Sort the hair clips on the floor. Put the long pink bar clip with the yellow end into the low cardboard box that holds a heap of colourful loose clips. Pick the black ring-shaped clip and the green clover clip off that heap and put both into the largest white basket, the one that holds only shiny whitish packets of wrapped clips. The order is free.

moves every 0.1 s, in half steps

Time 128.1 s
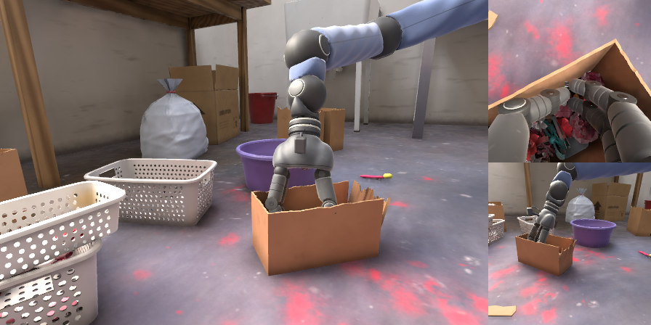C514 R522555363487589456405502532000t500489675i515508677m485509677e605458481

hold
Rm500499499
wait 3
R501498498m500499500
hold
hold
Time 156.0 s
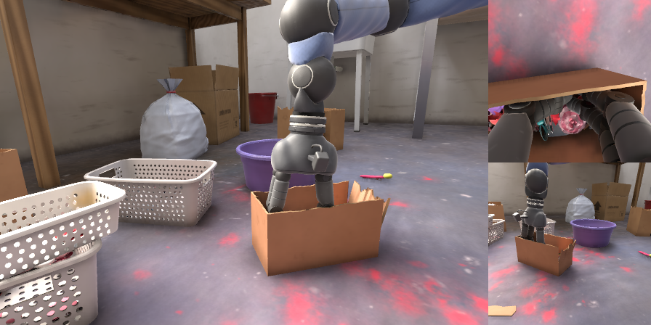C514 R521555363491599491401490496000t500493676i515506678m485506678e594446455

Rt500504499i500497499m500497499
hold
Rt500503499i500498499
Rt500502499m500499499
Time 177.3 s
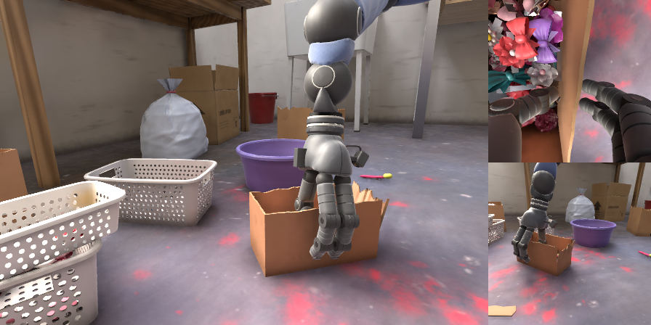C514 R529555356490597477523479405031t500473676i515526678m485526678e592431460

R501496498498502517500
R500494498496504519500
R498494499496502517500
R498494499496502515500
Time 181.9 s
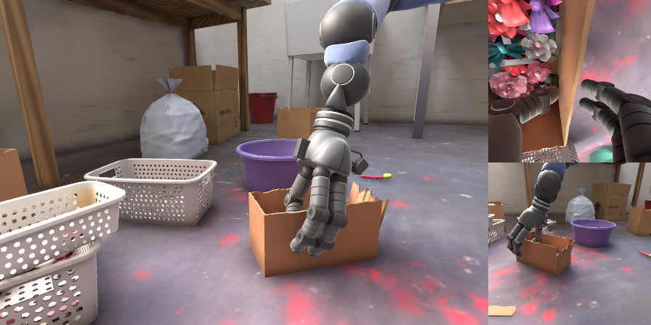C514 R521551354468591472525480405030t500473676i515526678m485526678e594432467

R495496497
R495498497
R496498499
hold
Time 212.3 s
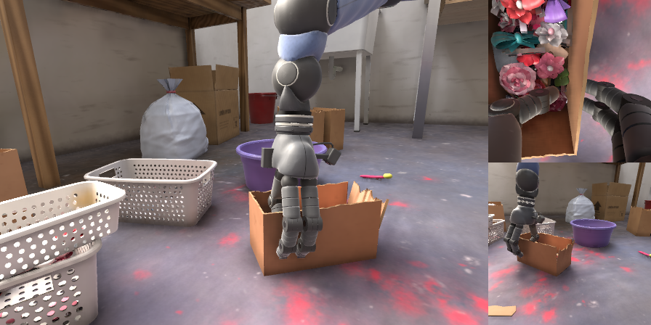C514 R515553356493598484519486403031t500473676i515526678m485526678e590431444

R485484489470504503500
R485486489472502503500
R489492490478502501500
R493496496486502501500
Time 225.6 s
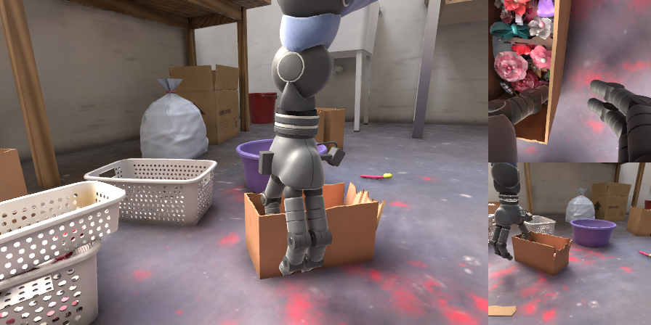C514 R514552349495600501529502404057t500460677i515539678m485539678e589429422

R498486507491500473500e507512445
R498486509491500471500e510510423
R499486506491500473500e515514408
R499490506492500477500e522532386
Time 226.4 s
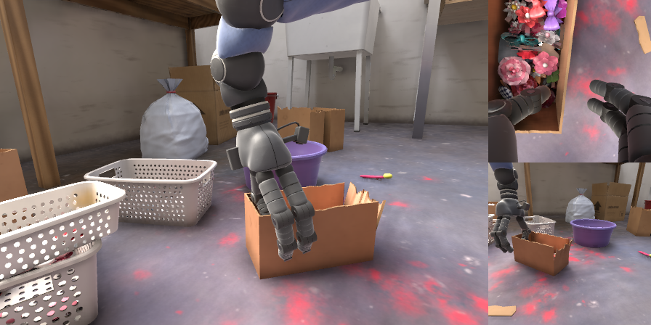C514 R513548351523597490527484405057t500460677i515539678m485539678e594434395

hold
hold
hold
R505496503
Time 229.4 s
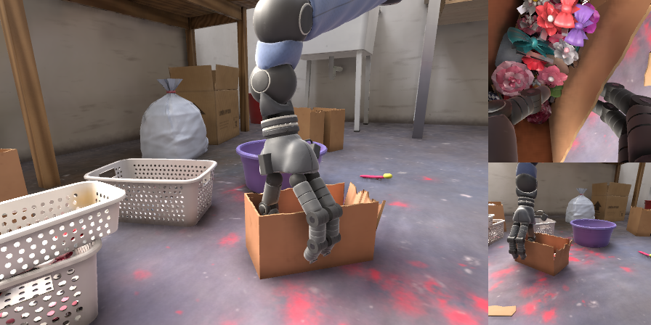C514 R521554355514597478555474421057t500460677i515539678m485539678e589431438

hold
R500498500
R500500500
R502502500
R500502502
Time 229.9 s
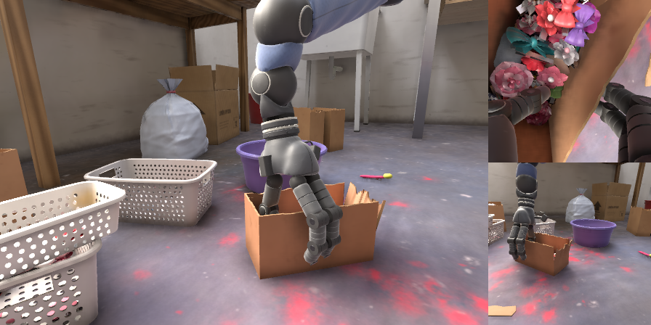C514 R521555355514597478555474421057t500460677i515539678m485539678e589431437

R500502502
hold
R500500500
R500502500
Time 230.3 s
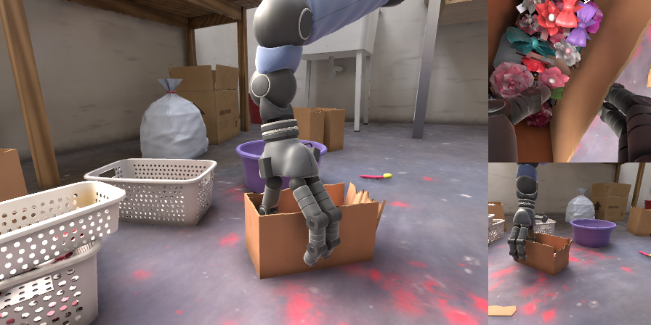C514 R521556355514597478555474421057t500460677i515539678m485539678e589432437

R502502500
R502500500
R500500500
R500502500
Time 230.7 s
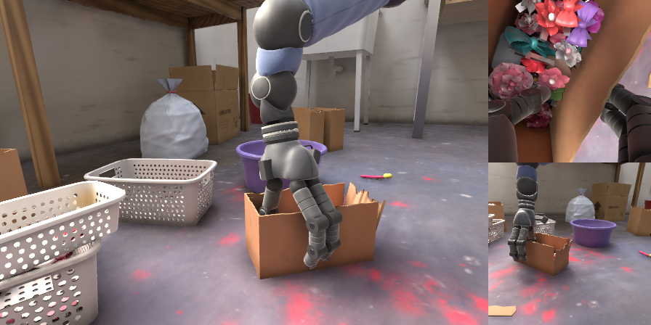C514 R521557355514597478555475421056t500460676i515539678m485539678e590432437

R502496500
hold
R500496500
hold
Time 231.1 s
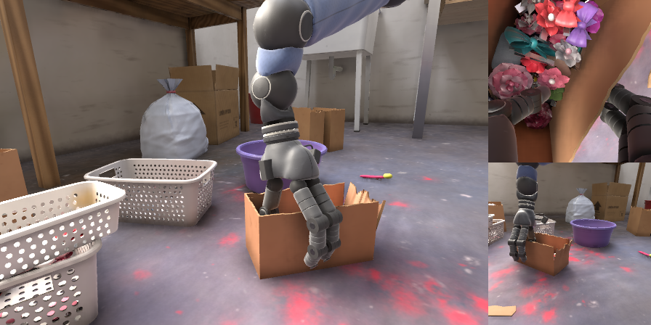C514 R521557355514597478555475421057t500460677i515539678m485539678e590432437

hold
hold
R500498500
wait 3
R498496500499502496500
R496492501498502490500
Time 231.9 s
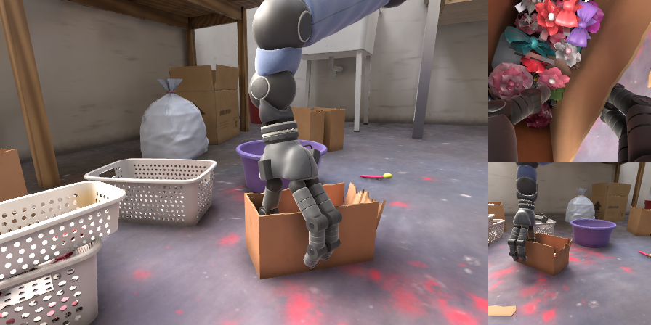C514 R520556355515596478555474420056t500460677i515539678m485539678e589433436

R496492501498502490500
R496494499500502490500
R494494501499502486500
R492494500498502484500
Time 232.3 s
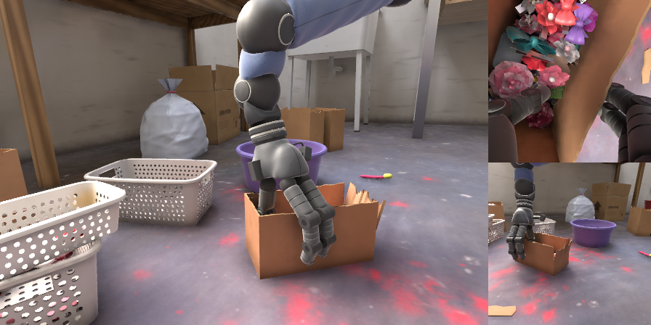C514 R519556355523594476551467420057t500460677i515539678m485539678e590434427

R496494499499502488500
hold
hold
hold
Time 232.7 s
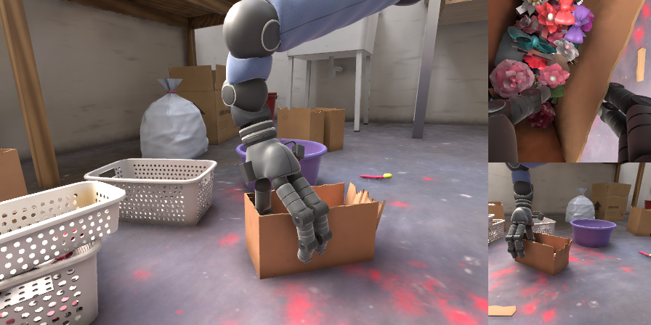C514 R519555355528593475548464420057t500460677i515539678m485539678e590436419

R502496500
hold
hold
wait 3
R500498502
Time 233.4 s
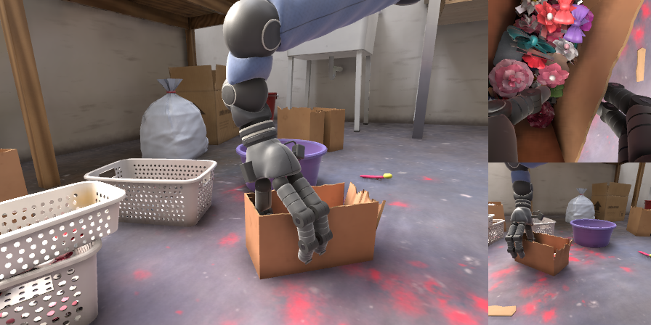C514 R519555355528593475548464420057t500460677i515539678m485539678e590436418

R500500502
R502500501
hold
R502496500
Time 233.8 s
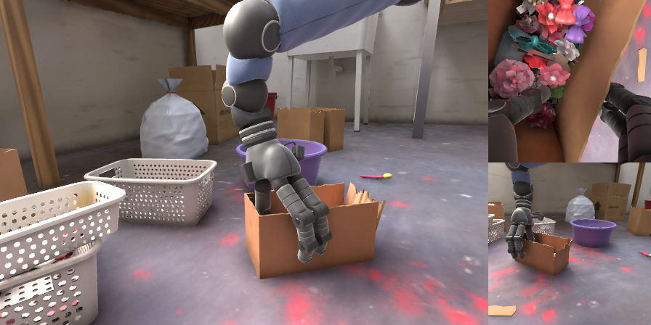C514 R519555355528593475548464420057t500460677i515539678m485539678e590436418

hold
hold
hold
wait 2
R502498501
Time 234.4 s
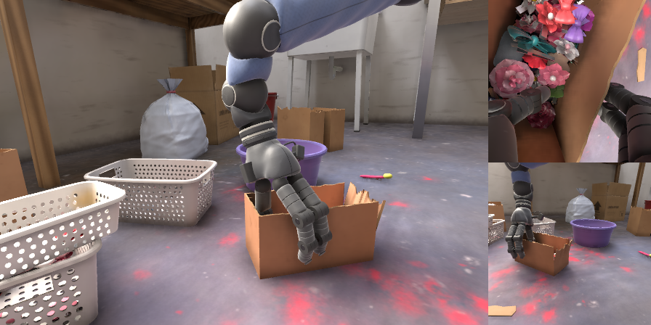C514 R519555355528593475548464420057t500460677i515539678m485539678e590436418

R502500501500502502500
hold
hold
hold
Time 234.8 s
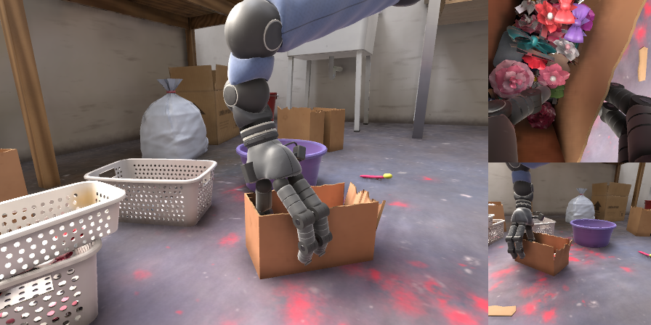C514 R519556355527593475548465419056t500460677i515539678m485539678e590436420

hold
R502496500
R503496497
R505496495498500499500
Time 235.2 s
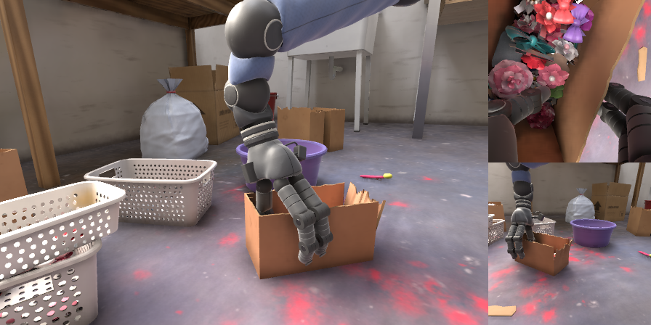C514 R519556355527593475548464420057t500460677i515539678m485539678e590436420

hold
R502496500498500500500
hold
R502496500
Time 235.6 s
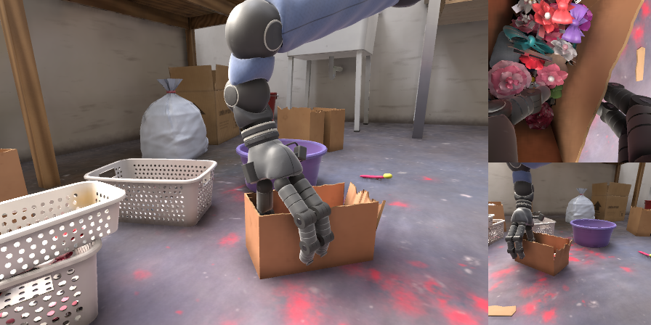C514 R519555355528592474547463420057t500460677i515539678m485539678e590436421

hold
hold
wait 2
R500498502
R500500502
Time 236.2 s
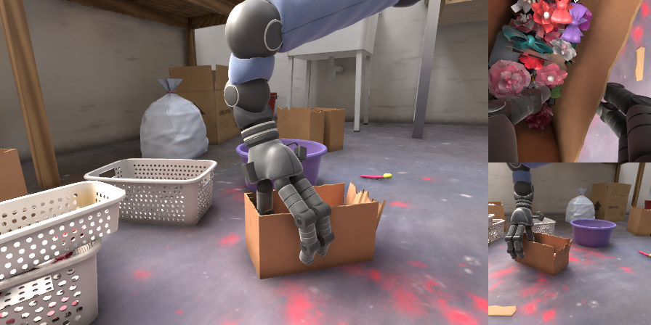C514 R519555355528592474547463420057t500460677i515539678m485539678e590436421

hold
R502496500
hold
hold
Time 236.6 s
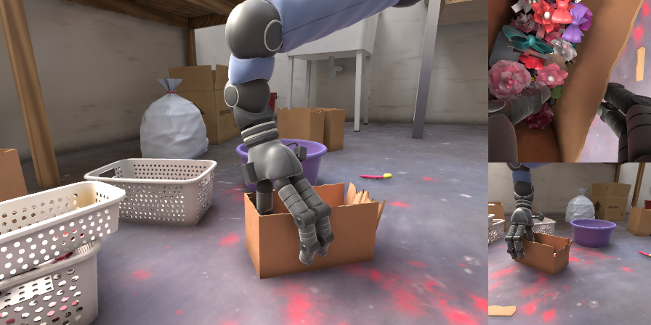C514 R519556355528593474547463420057t500460677i515539678m485539678e590436421

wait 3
R501496498
R503496497498498499500
R503496497496498499500
R503496497496498499500
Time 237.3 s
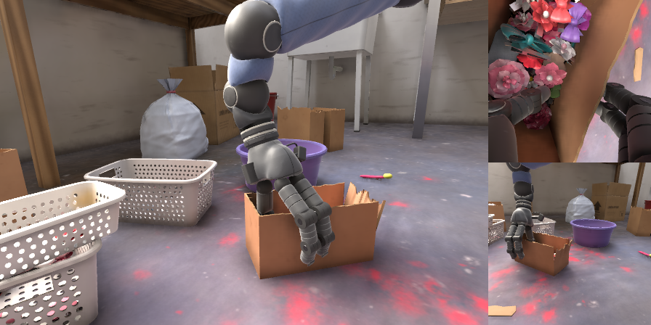C514 R519555354528592473548462421057t500460677i515539678m485539678e590436421

hold
R501496498498500500500
hold
hold
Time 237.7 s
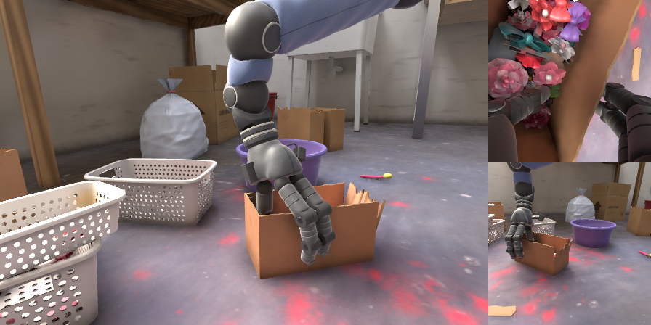C514 R520555354529591471548460422057t500459677i515539678m485539678e590437422

hold
hold
R502496500498500500500
R503496497
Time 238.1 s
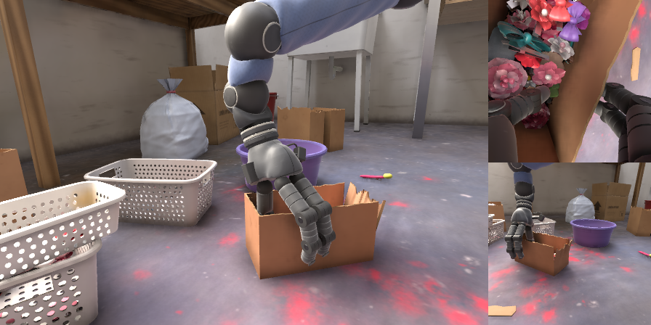C514 R520555354529591470548460422057t500459677i515539678m485539678e590437422

R503498497496500499500t500501500
hold
R502496500498500499500
hold
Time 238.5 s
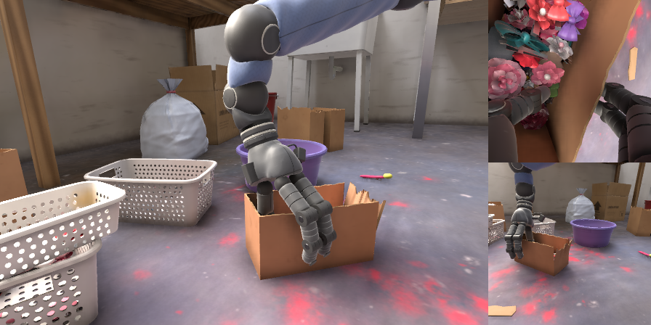C514 R520555353530590469548457423057t500459677i515539678m485539678e590437423

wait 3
R502498500
R504498499
hold
R502498500t500501499
hold
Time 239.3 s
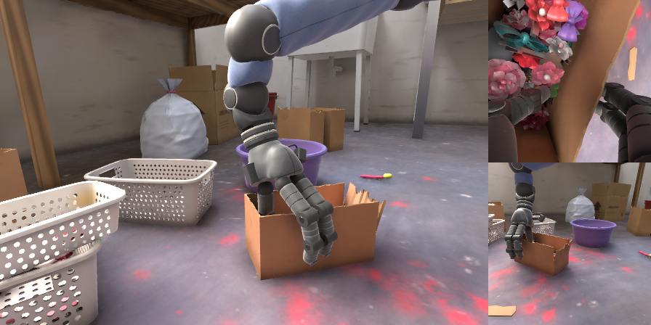C514 R520555353530590469548457423057t500460677i515539678m485539678e590437423

hold
R502494500498502500500t500501500
R501492498496502499500
R501490498496500499500
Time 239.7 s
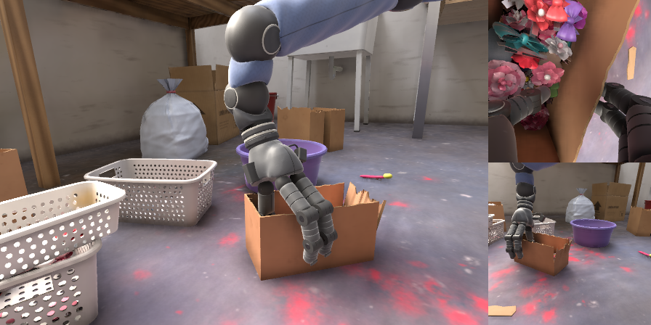C514 R520555353530590467547456423057t500460676i515539678m485539678e590438424

R501490498496500499500
hold
hold
hold
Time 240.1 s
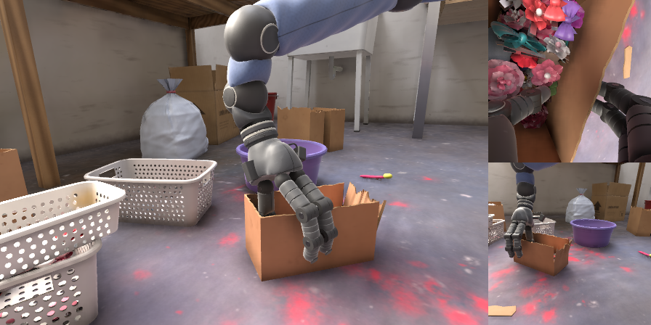C514 R520554352530589465547454424056t500460676i515539678m485539678e590438425

hold
hold
hold
R500498502t500500501
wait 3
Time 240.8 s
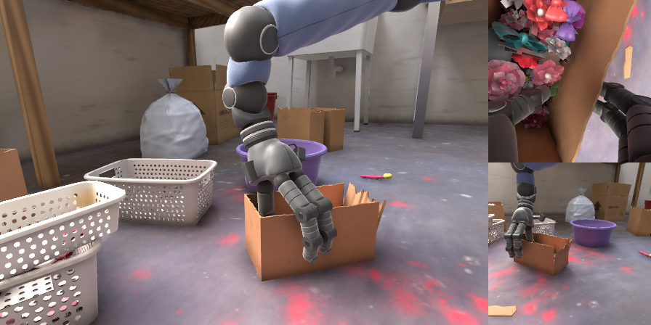C514 R520554352530589465547454424056t500460677i515539678m485539678e590438425

Rt500500499
hold
R500498502
R497498505
R499500504
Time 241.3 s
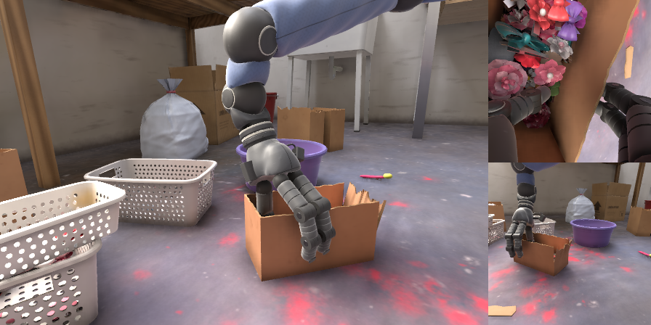C514 R519554353530589465547454424056t500460676i515539678m485539678e590438424

R500500502
R502502500
hold
R502500500
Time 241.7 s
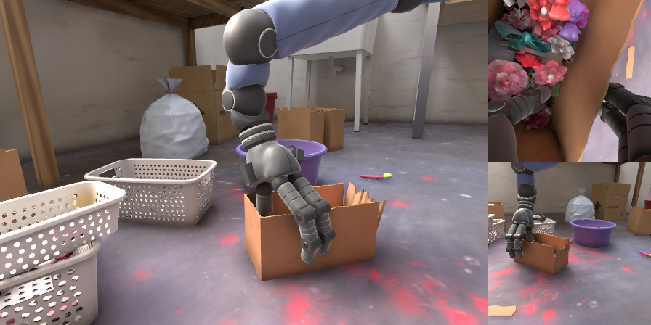C514 R520555353530589465547454424056t500460676i515539678m485539678e590438424

R500500502
R502496500t500499501
R502496500
hold
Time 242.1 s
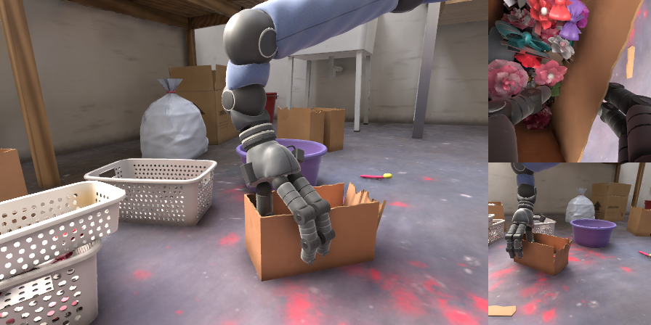C514 R520555353530589465547455424056t500460677i515539678m485539678e590438424

hold
hold
hold
R502494501
R500488502502500500500
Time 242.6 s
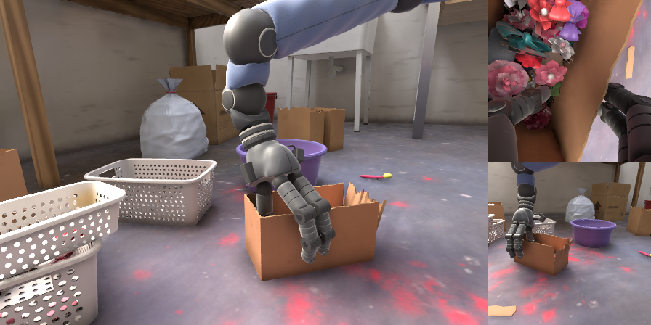C514 R520555353530589465547455424056t500460677i515539678m485539678e590438424

R498484500506502501500t500499500
R499484496513506503500
R499484496515508504500
R497484495515508504500t500501500
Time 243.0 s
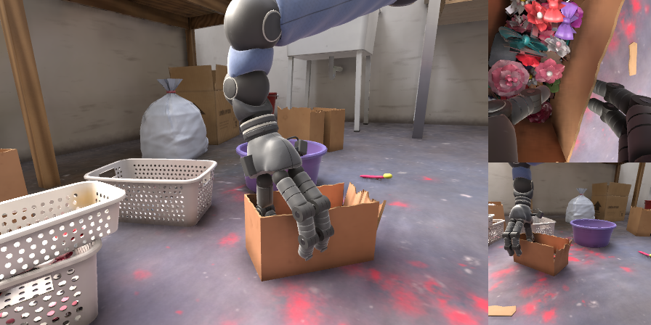C514 R519552353527592472544463418057t500459677i515539678m485539678e590435423

R489484490521512503500
R484484485527518500500e507488393
R482484484529520499500e518492370
R480484484527518500500e531510357
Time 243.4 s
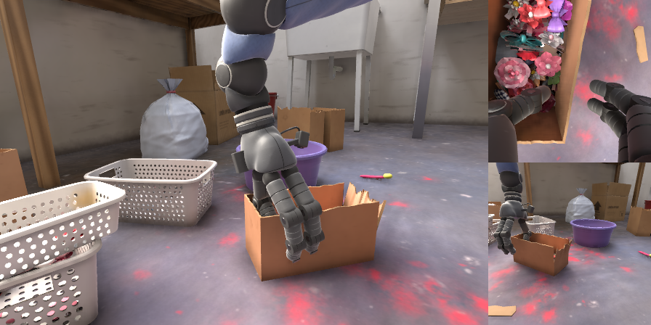C514 R515550351525596487532479408056t500460677i515539678m485539678e591432406

R487486487519512502500e527518392
Re515514451
hold
hold
